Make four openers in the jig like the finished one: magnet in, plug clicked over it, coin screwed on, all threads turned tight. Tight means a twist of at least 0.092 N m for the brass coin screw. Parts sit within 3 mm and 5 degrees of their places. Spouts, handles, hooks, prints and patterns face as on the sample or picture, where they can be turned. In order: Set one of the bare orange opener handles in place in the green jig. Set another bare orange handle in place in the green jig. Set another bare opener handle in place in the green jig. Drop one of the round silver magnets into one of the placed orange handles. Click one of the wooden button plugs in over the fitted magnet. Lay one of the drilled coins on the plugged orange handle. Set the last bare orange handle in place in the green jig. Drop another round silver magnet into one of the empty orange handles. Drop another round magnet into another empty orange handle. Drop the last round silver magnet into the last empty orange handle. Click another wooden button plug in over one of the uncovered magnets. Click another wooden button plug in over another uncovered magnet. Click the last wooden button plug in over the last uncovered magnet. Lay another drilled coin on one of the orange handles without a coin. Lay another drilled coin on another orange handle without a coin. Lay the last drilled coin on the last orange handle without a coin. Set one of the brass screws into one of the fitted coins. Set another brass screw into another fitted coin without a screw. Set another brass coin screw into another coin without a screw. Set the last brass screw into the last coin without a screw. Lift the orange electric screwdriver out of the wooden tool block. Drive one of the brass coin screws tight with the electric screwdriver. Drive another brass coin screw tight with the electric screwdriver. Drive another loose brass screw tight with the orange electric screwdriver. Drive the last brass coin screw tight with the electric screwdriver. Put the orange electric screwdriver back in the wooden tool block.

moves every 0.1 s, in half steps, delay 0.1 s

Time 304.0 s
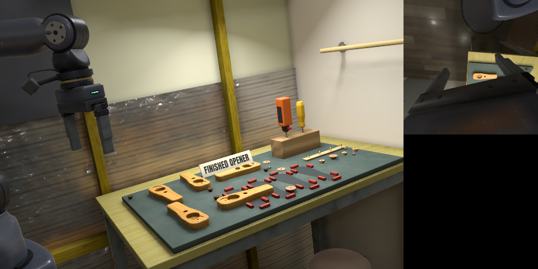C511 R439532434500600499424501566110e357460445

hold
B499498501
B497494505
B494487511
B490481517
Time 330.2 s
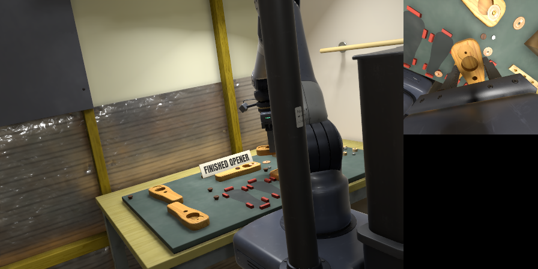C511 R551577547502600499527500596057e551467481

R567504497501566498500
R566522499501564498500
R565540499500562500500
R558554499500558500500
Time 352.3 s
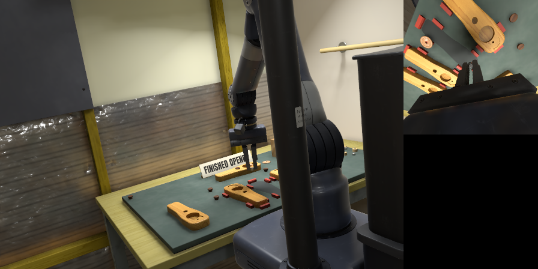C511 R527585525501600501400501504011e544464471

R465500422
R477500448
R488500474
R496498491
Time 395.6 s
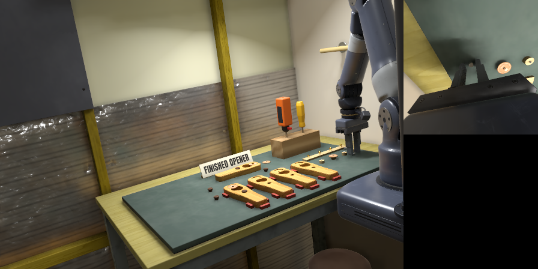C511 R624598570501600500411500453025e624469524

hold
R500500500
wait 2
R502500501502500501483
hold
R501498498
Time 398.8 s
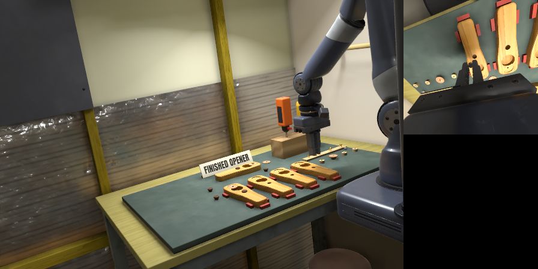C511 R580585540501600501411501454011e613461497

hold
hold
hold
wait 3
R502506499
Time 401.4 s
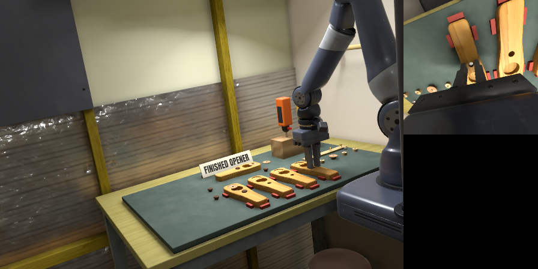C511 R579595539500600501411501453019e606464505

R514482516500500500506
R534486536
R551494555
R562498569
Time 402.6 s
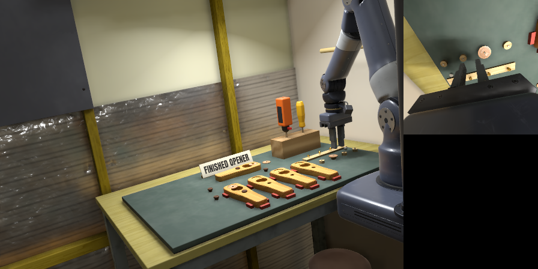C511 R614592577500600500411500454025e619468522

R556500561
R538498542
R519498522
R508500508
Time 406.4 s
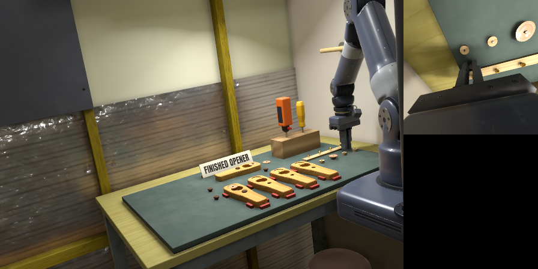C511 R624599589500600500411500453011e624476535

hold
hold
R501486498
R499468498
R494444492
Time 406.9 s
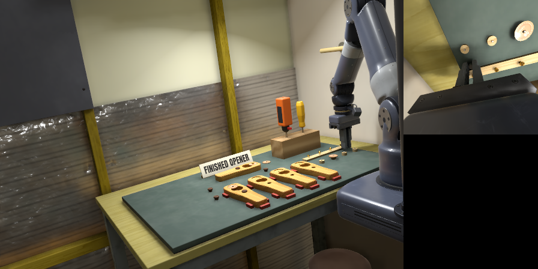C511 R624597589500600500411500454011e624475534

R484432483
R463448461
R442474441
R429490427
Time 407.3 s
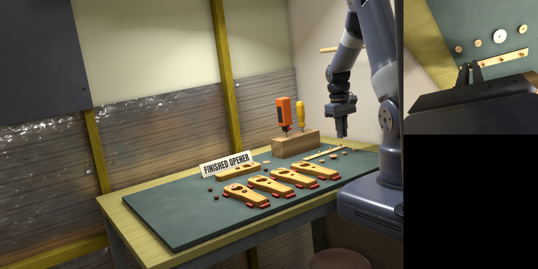C511 R618585583500600500411500454011e623469524

R422496423
R418500420
R420500420
R420500420
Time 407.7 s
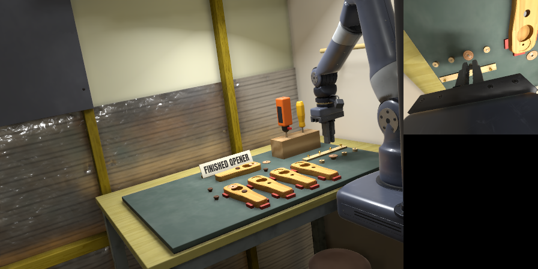C511 R600585567501600501411501454011e617465513

R420500420
R420500420
R421500418
R420500420
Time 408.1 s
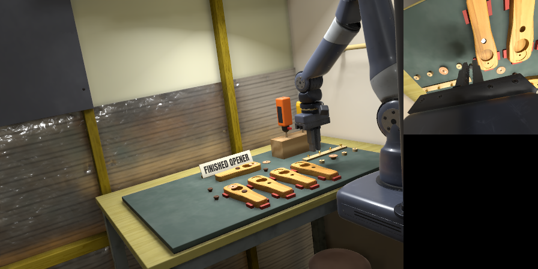C511 R582585550501600501411501453011e612463503

R420500420
R423500425
R430500431
R451500451
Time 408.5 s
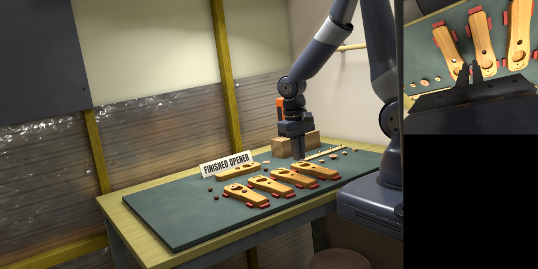C511 R565585533500600501411501453011e608462498

R472500472
R488498491
hold
hold
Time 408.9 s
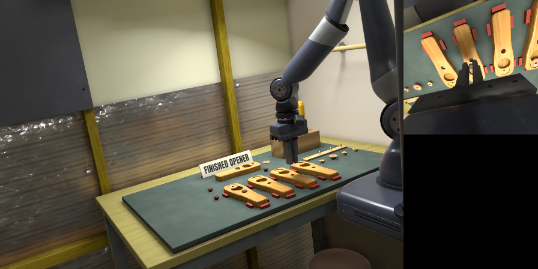C511 R559585528500600501411500454011e605463496

R502500501
hold
hold
R504500501
R503500503
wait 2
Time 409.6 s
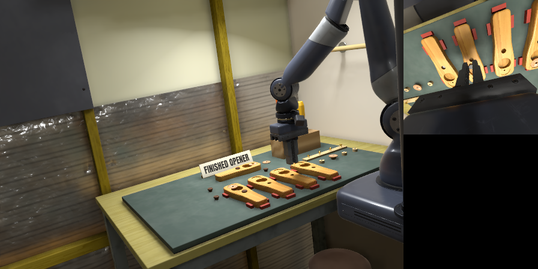C511 R560585528500600501411500454011e605463496

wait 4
R502506501
R502514501
R500526500
R500536500
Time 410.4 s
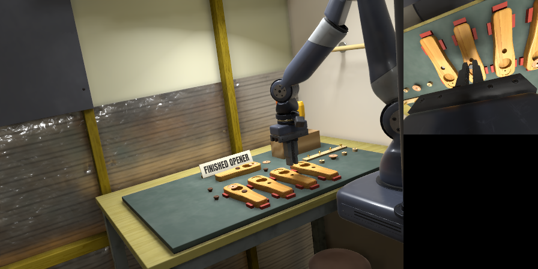C511 R560586528500600501411500454011e604463497

R500532500
R502522501
R502514501
R502508501
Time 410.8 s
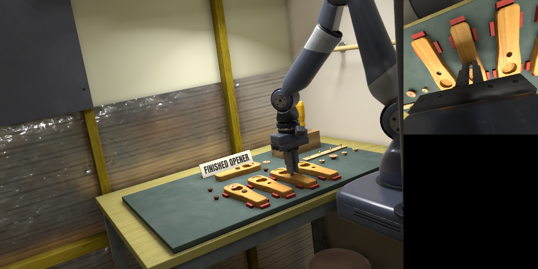C511 R559593528500600500411500453011e599465501

R502506499
R502504499
hold
hold
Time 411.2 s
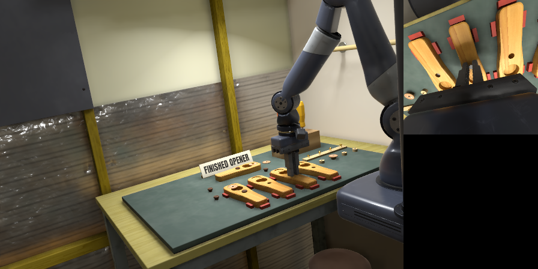C511 R559595528500600501411500453011e598466501

R502500501500500500510
R502500501500500500508
hold
hold
hold
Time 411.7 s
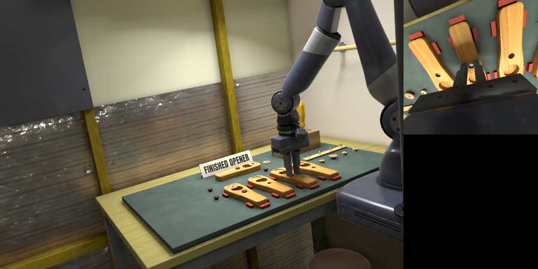C511 R559595528500600501411500453019e598466501

hold
R501498504500502500500
R499494510500504500500
R493480533498512501500
R488464561496520501503
R486452581496526501500
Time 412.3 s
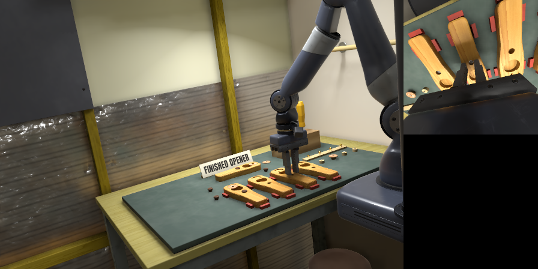C511 R559593532500600500409499458019e598466502

R484446591495528503500
R481444594495530503500
R481446594496532501500
R481446594496530501500
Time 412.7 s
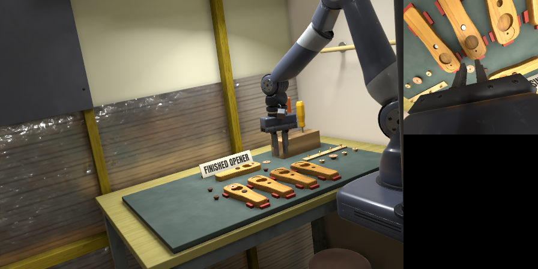C511 R555581551498600496403497478022e600467508

R482444597496530501500
R483444595496532501500
R483444595496532501500
R482444597496530501500
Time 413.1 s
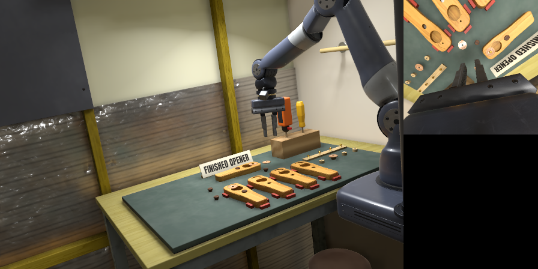C511 R551569572496600493400496502022e598471517

R482448597498530501500
R490462597498524501500
R502478600498518501500
R513498603
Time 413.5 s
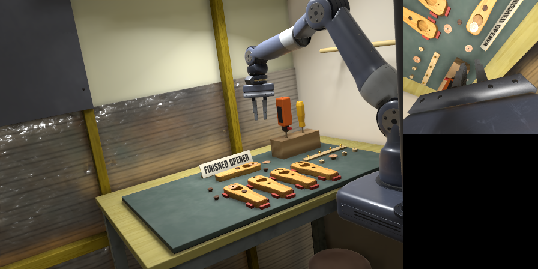C511 R548558593494599491403496524022e595478530

R523514606
R528522603502502501500
R530526595502504501500
R536542566498512501500
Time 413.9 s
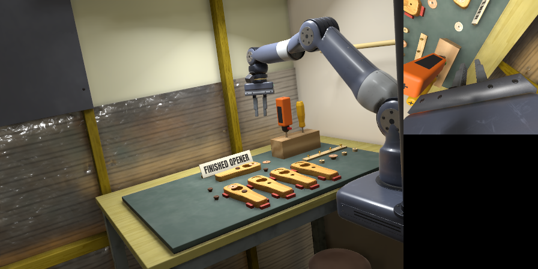C511 R553560617493599490404496528022e593494547

R542562534496522501500
R546578506494532498500
R549588486492540498500
R549586480492540500500
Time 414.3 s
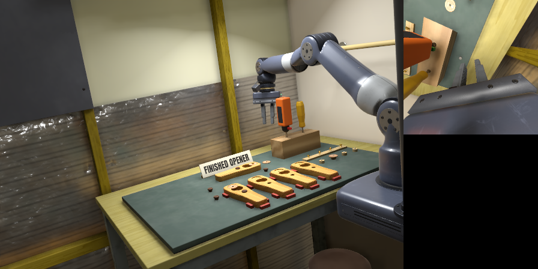C511 R562574626491599488410497543022e596503555

R542574482494532500500
R526554488496520499500
R512532493498510499500
R505512497
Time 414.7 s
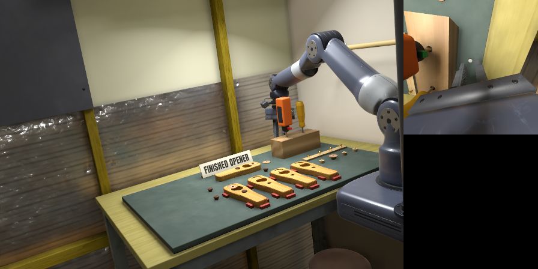C511 R570590622488598485422500563022e600502556

hold
R501498498
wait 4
R501496496
hold
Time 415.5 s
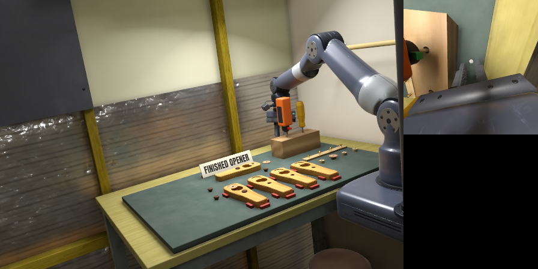C511 R570592622488598485423500564022e601502556

hold
hold
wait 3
R501506498
R499514498
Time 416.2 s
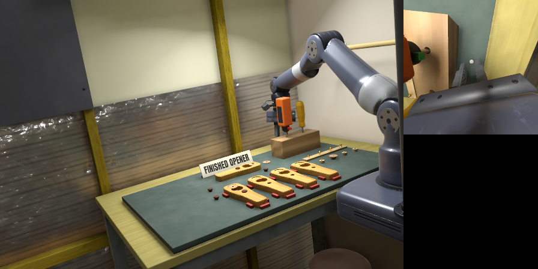C511 R570592622488598485423500564022e601502556

R497524495
R497526495
R497518495
R499510498
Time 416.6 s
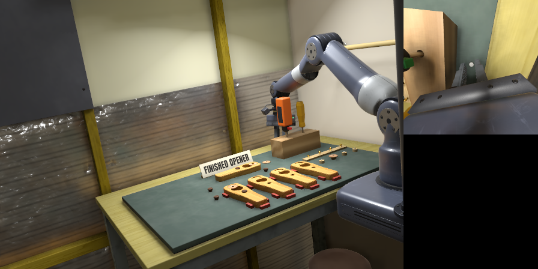C511 R570596621488598485423500564022e600504557

R501506498
R501504498
hold
hold
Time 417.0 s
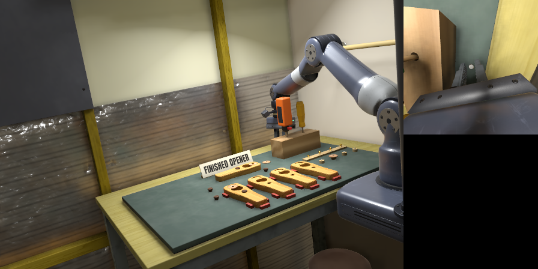C511 R569599621488598485423500564022e600504557

hold
R502498499501500498486
hold
hold
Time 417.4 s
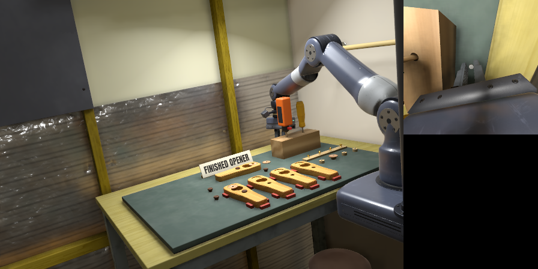C511 R569599621489598485423501564012e599505557

hold
hold
R501498498499500502497
R501498498499500502497
R502498499500500500497
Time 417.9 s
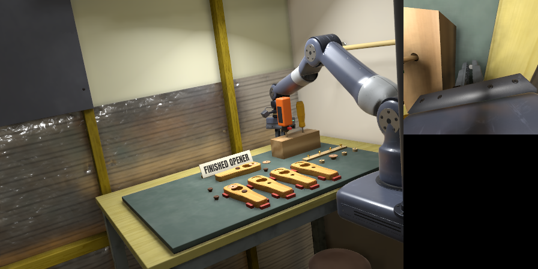C511 R569598621488598485423501564011e599505557

hold
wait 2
R501486498502500501497
R500470500502500501497
R501448502500500500497
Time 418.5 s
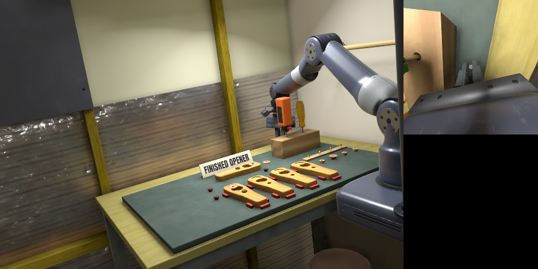C511 R569597621488598486423500564011e600504557

R501428504500500500497
R501408504500500500497
R501396504
R503394505500500500497
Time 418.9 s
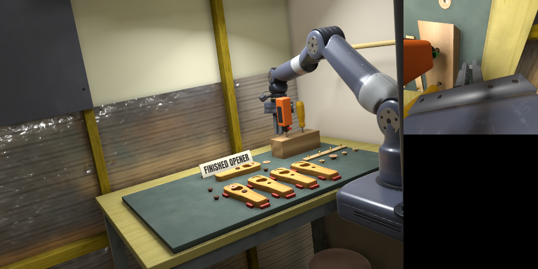C511 R569580622489598486423500564011e601499554

R499394504500500500497
R489414489
R473434468498498499497
R457466445500498500497
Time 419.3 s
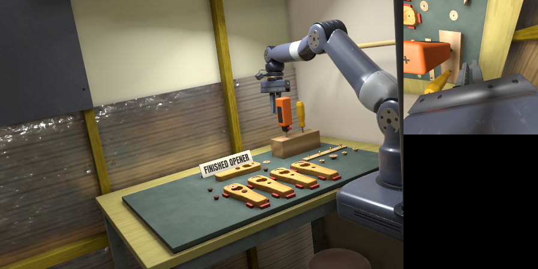C511 R567559621489598486423500564011e601494551

R443492427500498500500
R438504417500496500497
R436508416
R436510416499496502500
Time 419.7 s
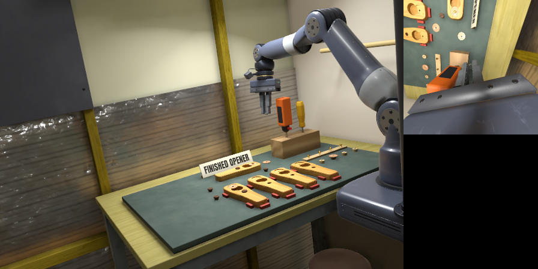C511 R554557606489598486422501562011e597486541

R436510414
R443510412500498500500
R451514406500496500500
R471524401
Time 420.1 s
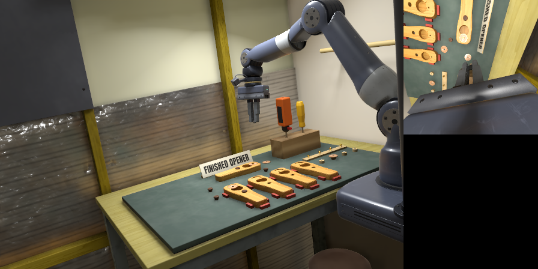C511 R540560587490598486420500561011e593480530

R490530400500496500500
R501532397
R507532398498498501500
R507534398498496501500
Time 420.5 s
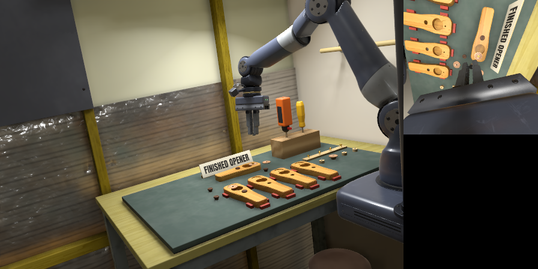C511 R537568565490598486419500558011e593473518

R506534400
R506534400500496500500
R506534400500496500500
R506534400
